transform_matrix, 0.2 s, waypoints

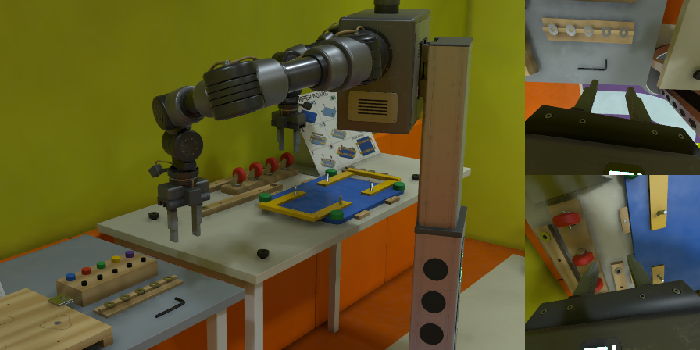R 425 -425 129, -2 -1 -100, -93 36 1, 51. L 410 460 142, 0 0 -100, -53 -85 0, 49. Base. Camera -247 1898 727, 30 -91 -28, -95 -31 0
right matrix: -0.360 -0.933 -0.016 0.425 -0.933 0.360 -0.013 -0.425 0.017 0.010 -1.000 0.129; gripper: 0.051
left matrix: 0.851 -0.525 0.001 0.410 -0.525 -0.851 -0.002 0.460 0.001 0.001 -1.000 0.142; gripper: 0.049
base: 0.000 0.000 0.000

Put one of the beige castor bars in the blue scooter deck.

right matrix: -0.360 -0.933 -0.006 0.490 -0.933 0.360 -0.010 -0.415 0.012 0.002 -1.000 0.132
left matrix: 0.851 -0.525 0.001 0.410 -0.525 -0.851 -0.002 0.460 0.002 0.001 -1.000 0.142
